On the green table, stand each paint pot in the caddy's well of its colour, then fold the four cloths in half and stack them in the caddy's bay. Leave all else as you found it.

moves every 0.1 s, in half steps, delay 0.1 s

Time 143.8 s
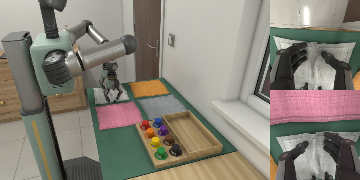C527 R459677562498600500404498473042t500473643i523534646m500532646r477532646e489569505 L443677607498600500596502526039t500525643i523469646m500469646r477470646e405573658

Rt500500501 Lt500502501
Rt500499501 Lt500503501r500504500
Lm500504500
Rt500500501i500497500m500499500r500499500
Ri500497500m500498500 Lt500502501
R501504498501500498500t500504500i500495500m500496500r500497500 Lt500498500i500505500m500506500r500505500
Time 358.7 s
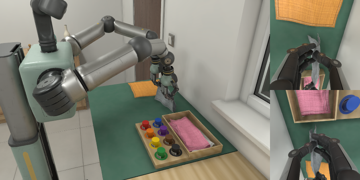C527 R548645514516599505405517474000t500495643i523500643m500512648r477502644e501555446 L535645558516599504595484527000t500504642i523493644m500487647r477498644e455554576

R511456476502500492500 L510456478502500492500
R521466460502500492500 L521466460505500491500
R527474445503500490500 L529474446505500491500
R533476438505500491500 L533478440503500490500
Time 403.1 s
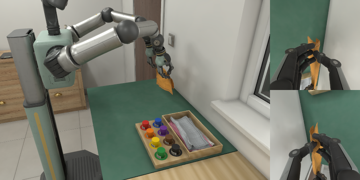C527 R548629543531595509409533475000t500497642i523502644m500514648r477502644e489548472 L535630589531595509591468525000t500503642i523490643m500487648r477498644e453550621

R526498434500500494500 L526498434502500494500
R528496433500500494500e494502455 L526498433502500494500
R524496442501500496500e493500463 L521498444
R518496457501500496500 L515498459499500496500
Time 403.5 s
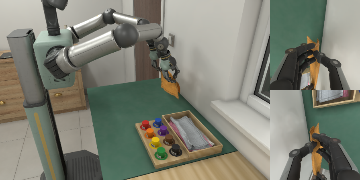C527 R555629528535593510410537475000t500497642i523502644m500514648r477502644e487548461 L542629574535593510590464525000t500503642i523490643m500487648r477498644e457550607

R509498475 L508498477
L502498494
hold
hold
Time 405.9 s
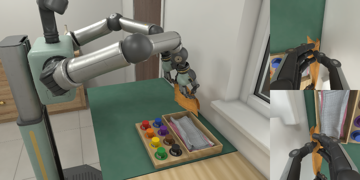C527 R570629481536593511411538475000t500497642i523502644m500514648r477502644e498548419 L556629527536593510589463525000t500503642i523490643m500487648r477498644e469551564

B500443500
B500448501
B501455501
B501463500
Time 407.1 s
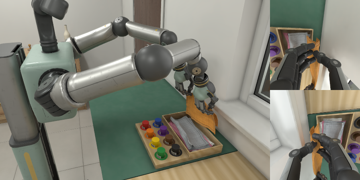C527 R579628449536593511411538475000t500497642i523502644m500514648r477502644e509548383 L566629494536593510589463525000t500503642i523490643m500487648r477498644e480551527

hold
hold
hold
hold
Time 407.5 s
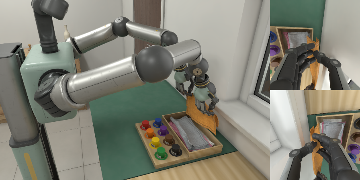C527 R580629448536593511411538475000t500497642i523502644m500514648r477502644e509548382 L566629494536593511589463525000t500503642i523490643m500487648r477498644e480551527

hold
hold
hold
hold
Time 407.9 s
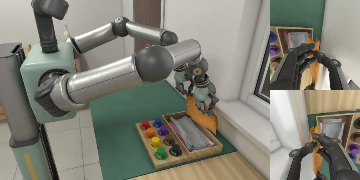C527 R580629448536593511411538475000t500497642i523502644m500514648r477502644e509548382 L566629493536593511589463525000t500503642i523490643m500487648r477498644e480551527

R505522503501500498500 L511518505501500496500
R511550505502500494500 L526540511502500494500
R509568505502502494500 L527558509500502494500
R503568503502502494500 L513560506500502494500
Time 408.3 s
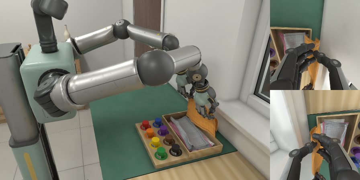C527 R581636448538592511412540475000t500497642i523502644m500514648r477502644e511552382 L570635495538592511588460525000t500503642i523490643m500487648r477498644e481554526

R490548499 L493542502
R478522496 L480518497
R482504497 L482504497
hold
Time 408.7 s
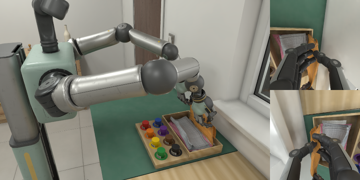C527 R580645448540591511412542476000t500497642i523502644m500514648r477502644e512557381 L569644494540591511588458524000t500503642i523490643m500487648r477498644e483559529

R498498501
hold
hold
L496496501
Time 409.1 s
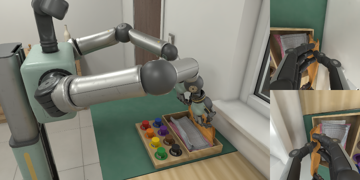C527 R580645448540591511412542476000t500497642i523502644m500514648r477502644e512557380 L569644495540591511588459524000t500503642i523490643m500487648r477498644e483559529

hold
hold
hold
hold
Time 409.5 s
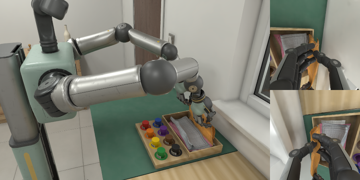C527 R579645448540591511412542476000t500497642i523502644m500514648r477502644e512557380 L569644494540591511588458524000t500503642i523490643m500487648r477498644e483559529

hold
hold
R488506499498500499500 L484504498
R476514496 L471512494
R467524491 L457524491
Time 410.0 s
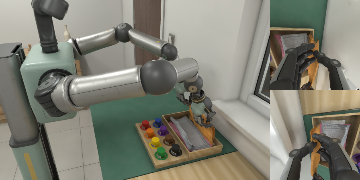C527 R579646448540591511412542476000t500497642i523502644m500514648r477502644e512557380 L568644494540591511588458524000t500503642i523490643m500487648r477498644e482559530

R465532491 L451530491
R471530492500498500500e500510492 L457528491
R478520496 L469522494
R488508499 L482514497
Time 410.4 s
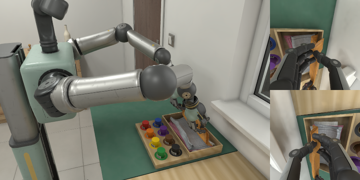C527 R572652446540591511412542475000t500497642i523502644m500514648r477502644e512559377 L559650492540591511588458524000t500503642i523490643m500487648r477498644e482560534

hold
hold
hold
hold
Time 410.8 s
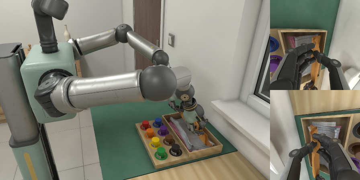C527 R571654446540591511412542475000t500497642i523502644m500514648r477502644e512560376 L557652491540591511588459524000t500503642i523490643m500487648r477498644e482561535

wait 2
R503490503 L499492502
R509482505 L503486503
R521476508501502498500 L509482505501500498500
R528476510 L511482505
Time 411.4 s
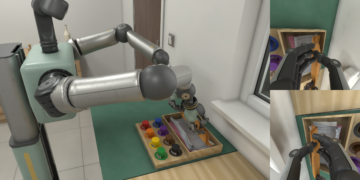C527 R573652446540591511412542475000t500497642i523502644m500514648r477502644e512559378 L558651492540591511588458524000t500503642i523490643m500487648r477498644e482560534

R526482511 L511486505
R520490510 L511490505500498500500
hold
R499496502
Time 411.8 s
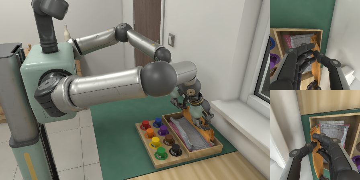C527 R578649448541591511412542476000t500497642i523502644m500514648r477502644e512558380 L561648492540591511587458525000t500503642i523490643m500487648r477498644e482560533

hold
hold
R498498501
hold
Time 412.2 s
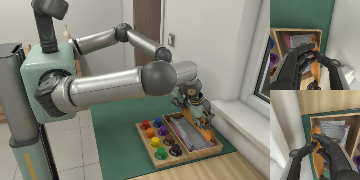C527 R579648448541591511413542476000t500497642i523502644m500514648r477502644e512558380 L561648492540591512587458525000t500503642i523490643m500487648r477498644e482560533

hold
hold
R494508500 L494502500500502500500
R490518499 L488508499
R478528496499500502500 L478520496
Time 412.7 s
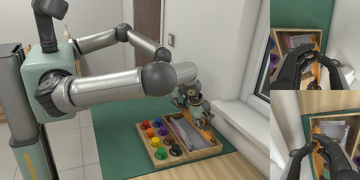C527 R578650448541591511413542476000t500497642i523502644m500514648r477502644e513559380 L561649492540591511588458524000t500503642i523490643m500487648r477498644e482560533

R467530491 L469528494
R465524491 L469528494
R471516492 L474522495e501508502
R482508497 L484512498e501500498
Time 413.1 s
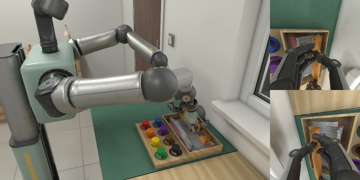C527 R572656446540591511412541476000t500497642i523502644m500514648r477502644e513561378 L555655491540591511588458524000t500503642i523490643m500487648r477498644e482562535

Le501502498
hold
hold
hold
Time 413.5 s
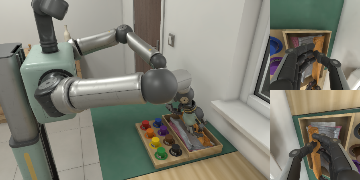C527 R571657446540591511412541476000t500497642i523502644m500514648r477502644e512562377 L554656490540591511588458524000t500503642i523490643m500487648r477498644e482562535

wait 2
R494498500 L496500501
R483502495 L486508498499500502500
R469506492 L474516495
R463510490e497500489 L471522494
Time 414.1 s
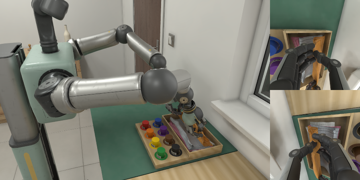C527 R570657445540591511412541476000t500497642i523502644m500514648r477502644e512562376 L553657490540591511588459524000t500503642i523490643m500487648r477498644e482562535

R465510493 L472522495498500501500
R476506496 L482514497
hold
hold
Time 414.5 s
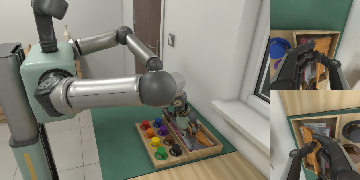C527 R563660444540591511412541476000t500497642i523502644m500514648r477502644e511562373 L548661489539592510588460524000t500503642i523490643m500487648r477498644e482564536

hold
R498498501 L498498501
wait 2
R503504503499500502500 L503506503
R509512505499500504500 L507512504499500502500
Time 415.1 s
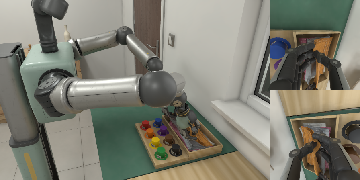C527 R563660444540591511412541476000t500497642i523502644m500514648r477502644e511562373 L548661489539592510588460524000t500503642i523490643m500487648r477498644e482564536

R509516506498498506500 L507516504501500504500
R505514503498500506500 L506514502499500504500
R501508502499500504500 L500508500499500504500
hold
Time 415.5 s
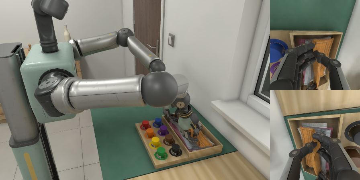C527 R566663444536593510410537475000t500497642i523502644m500514648r477502644e513564376 L550665489536593510589462525000t500503642i523490643m500487648r477498644e483567535

hold
hold
hold
hold
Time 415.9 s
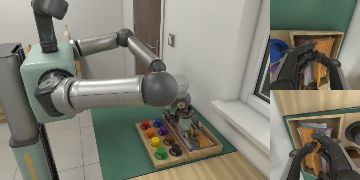C527 R565664444535593510410537475000t500497642i523502644m500514648r477502644e513564376 L550665489536593510590463524000t500503642i523490643m500487648r477498644e483567535

hold
R510480503501500496500 L507476504501500496500
R523460506500500494500 L518452509502500494500
R540442513500502494500 L534432513500500494500
R553438518502502494500 L545424516500498494500
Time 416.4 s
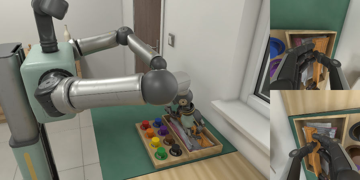C527 R571656446539592510412540475000t500497642i523502644m500514648r477502644e512561377 L555656491539592510588460524000t500503642i523490643m500487648r477498644e482563535

R554460516501500496500 L543442516
R538490512 L531474508501500498500
R510516503501500498500e505506514 L502508501
R480528497 L472530495
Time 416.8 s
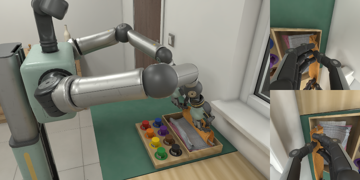C527 R580652448540591511412541476000t500497642i523502644m500514648r477502644e513560381 L562649492540591511587458525000t500503642i523490643m500487648r477498644e482560533

R467524493 L463532492
R469514494 L469524494
R483506495 L482512497
L494504500
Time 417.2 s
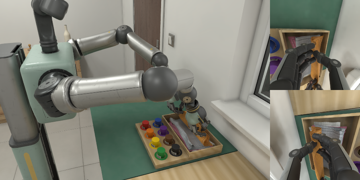C527 R574657447541591511412542476000t500497642i523502644m500514648r477502644e513562379 L556655491540591511587458525000t500503642i523490643m500487648r477498644e482563535

hold
hold
hold
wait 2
R492504500 L492508500e502500494
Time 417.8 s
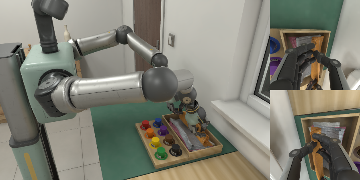C527 R574657447540591511412542476000t500497642i523502644m500514648r477502644e513562379 L556656491540591511587458525000t500503642i523490643m500487648r477498644e482563535

R484512498499500502500 L486520498499502502500
R476520496499500504500 L480530497499502504500
R474524495498500506500 L478534496498500506500
R478522496498500506500 L480530497
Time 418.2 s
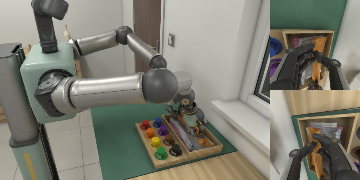C527 R571661446538592511412540476000t500497642i523502644m500514648r477502644e513564378 L553661490538592510589460524000t500503642i523490643m500487648r477498644e483565535

R484514498499500504500 L486518498499500504500
L492508500
R496500499499500502500
hold
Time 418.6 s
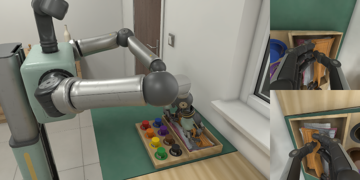C527 R568664445536593510411537475000t500497642i523502644m500514648r477502644e513564378 L551665489536593510590463524000t500503642i523490643m500487648r477498644e483567535

R498498501
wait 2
Rt500508496i500501500m500487496r500501500 Lt500492496i500500501m500513496r500501500
Rt500500499i500506501m500493497r500505501 Lt500500499i500498502m500507497r500495501
Rt500490502i500511503m500499499r500511503 Lt500510502i500496503m500500499r500489502
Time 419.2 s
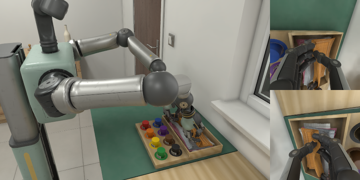C527 R568664445535593510410537475000t500497642i523502644m500514648r477502644e513565378 L551665489536593510590463524000t500503642i523490644m500487648r477498644e483567535

Rt500487503i500512503m500501499r500512503 Lt500513503i500495503m500498499r500488502
Rt500486503m500502499 Lt500514502i500496501
Rt500492502 Lt500508501
Rt500496500 Li500499500
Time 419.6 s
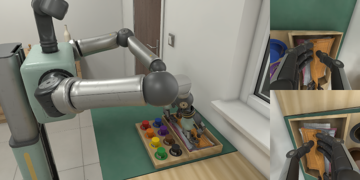C527 R568664445535593510410537475009t500487645i523513646m500514647r477513647e513565378 L551665489536593510590463524010t500513645i523486647m500486647r477487647e483567535

Rt500499500 Lt500501500
hold
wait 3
R492496500497500503500 L494500500498500506500
R488494499495500511500t500499500i500502500m500502500r500501500 L492502500496500514500t500501500i500499500m500498500r500498500
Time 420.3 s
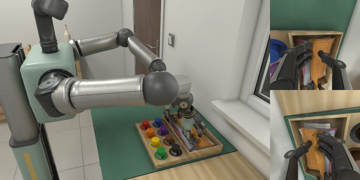C527 R568664445535593510410536475014t500483645i523515647m500515647r477515647e513565378 L551665489536593510590463524014t500517645i523485647m500485647r477485647e483567535

R484492498495500519500t500498500r500502500 L490502499495500519500i500498500
R478494496493500525500t500499500m500501500r500501500 L488502499493500525500
R475494493491500527500t500497500i500503500m500503500r500503500 L484500498492500529500t500503500i500497500m500497500r500497500
R475494493491500527500m500502500 L480498497492500529500i500498500
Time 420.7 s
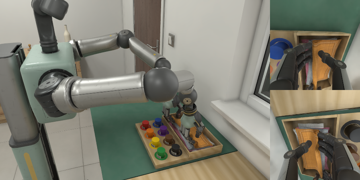C527 R563663444518598504405518474017t500482645i523517647m500517647r477517647e514563383 L548666489517598505595482526018t500518645i523483647m500483647r477483647e484569531

R472496495493500527500 L478496496493500527500t500502500
R471498494492500529500 L476496496493500527500
R473496493493500527500t500498500i500502500m500502500r500502500 L476494496493500527500t500502500i500498500m500498500r500498500e505500458
R474492495491500525500t500499500i500501500m500501500r500501500 L476488496491500525500e503492457
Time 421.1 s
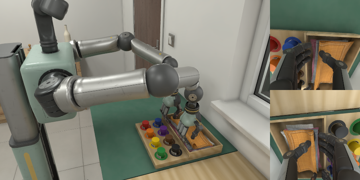C527 R558663442499600500404499473021t500480645i523519647m500518647r477519647e515563387 L544665488498600500596501526021t500520645i523481647m500481647r477481647e485570527

R480486497494500515500t500498500i500502500m500503500r500502500 L483480495494500515500t500502500i500498500r500498500
R488480499498500508500m500502500 L488478499498498508500
R494484500 L494484500t500501500
R496494501 L496494501
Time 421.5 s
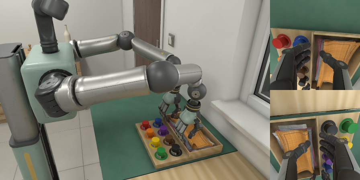C527 R555660441489599497404489473025t500478645i523520647m500521647r477520647e516562392 L541661487488599497596512527025t500522645i523479647m500480647r477480647e485568522

hold
hold
hold
hold
R495476497501500496500 L495476505502502494500e495478509
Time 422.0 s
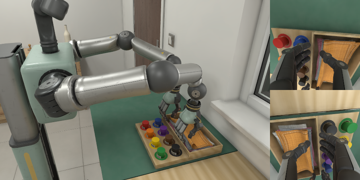C527 R555660441489599497404489473026t500478645i523521647m500521647r477521647e516562392 L541661487488599497596512527025t500522645i523479647m500480647r477480647e485567522

R494452490502500492500t500499500i500501500m500501500r500501500 L495452511503502490500t500501500i500499500m500498500r500499500e486454527
R498436483504500485500t500495500i500505500m500504500r500505500 L492434521502500484500t500505500i500495500m500495500r500495500e482446543
R502434476505500481500t500492500i500508500m500508500r500508500 L491434527503500480500t500508500i500492500m500492500r500492500e479448548
R506444477505500483500t500489500i500510500m500510500r500510500 L493444527505500483500t500511500i500489500m500490500r500489500
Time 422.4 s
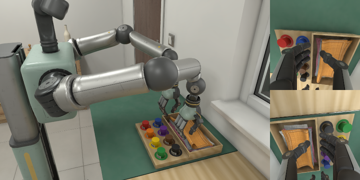C527 R555652439495600499404495473028t500477645i523522647m500522647r477522647e513557386 L541653489495600499596505526028t500523645i523478647m500478647r477478647e483559528

R507462483503500488500t500488500i500511500m500511500r500511500 L495462519504500486500t500512500i500488500m500488500r500488500
R505482491502500494500t500488500i500512500m500512500r500512500 L499482510t500512500i500488500m500488500r500488500
R501492498t500488500i500512500m500512500r500512500 L500494506t500513500i500488500m500488500r500488500
R498498501t500487500i500512500m500512500r500512500 Lt500513500i500488500m500488500r500488500
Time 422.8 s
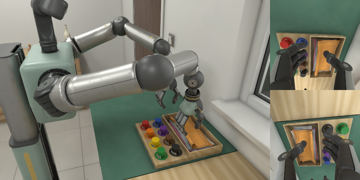C527 R557643435505600501404505473055t500463645i523536647m500536647r477536647e510553377 L540645493505600501596495526055t500537645i523464647m500464647r477464647e479552535

Rt500489500i500510500m500510500r500510500 Lt500511500i500490500m500490500r500490500
Rr500507499
Lm500496499
R498498501
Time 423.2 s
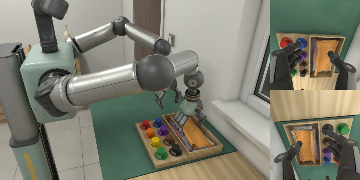C527 R557643435505600501404505473076t500453646i523546647m500546647r477546647e510553377 L540644493505600501596495526076t500547645i523453647m500454647r477454647e479552535

R503502505r500501500
R508506510501500498500t500502499i500499499m500499499r500498500e506500518
R512510516501500496500t500506499i500495499m500495499r500494500
R518512519501500496500t500509500i500492500m500492500r500491500
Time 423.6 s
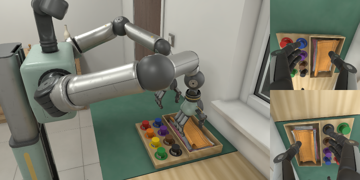C527 R558644436505600501404505473078t500451645i523547647m500547647r477548646e510553379 L540644493505600501596495526080t500549645i523452647m500452647r477453647e479552535

R519516522501500496500t500510500i500490500m500490500r500489500
R519516522502500494500t500510500i500489500m500489500r500488500
R519516522t500511500i500488500m500488500r500488500
R519516522502500494500t500511500i500488500m500488500r500488500
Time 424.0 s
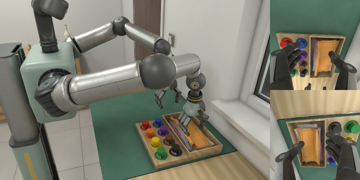C527 R563648441509600502404509473055t500462645i523535646m500535646r477535647e513555385 L540645493505600501596495526080t500549645i523452647m500452646r477453647e479552535

R519516522t500512500i500489500m500489500r500490500
R518514519501500496500t500505499i500498500m500498500r500498500
R514516518501500496500t500501500i500499500m500499500r500499500
R511518513501500496500t500502500i500498500m500498500r500498500
